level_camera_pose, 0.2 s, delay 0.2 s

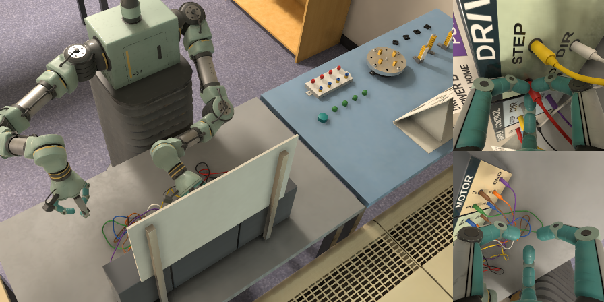R -382 1227 714, 18 97 -19, -66 26 70, 26, tips 0 -21 133, 18 11 132, -18 11 132. L -5 1339 786, 65 43 -63, -65 75 -16, 8, tips 0 14 132, 6 -3 131, -15 -5 132. Base. Camera 2317, 3 79 61, 100 -3 0
R404807429518597481434526570026t500500500i500500500m500500500 L499835446565543437435575484008t500500500i500500500m500500500 B500500500

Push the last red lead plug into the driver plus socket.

R404807428t500500499m501500500 L500834445565542437436575483000t500488492i494504494m517509487
